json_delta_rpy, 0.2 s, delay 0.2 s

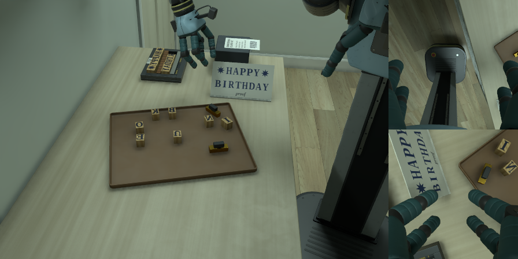R 139 -511 126, -2 41 -91, 100 2 -1, 34, tips 19 -25 131, 19 25 131, -19 25 131, -19 -25 131. L 404 -80 326, 0 0 -100, 0 -100 0, 112, tips 19 66 131, 19 -66 131, -19 -66 131, -19 66 131. Base. Camera 1010 -82 629, -70 -37 -61, -47 88 1

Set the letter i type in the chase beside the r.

{"right": {"position": {"x": 27.1, "y": 37.7, "z": -13.5}, "rotation": {"roll": 0.4, "pitch": 0.1, "yaw": 16.9}, "grip": 0.30}}
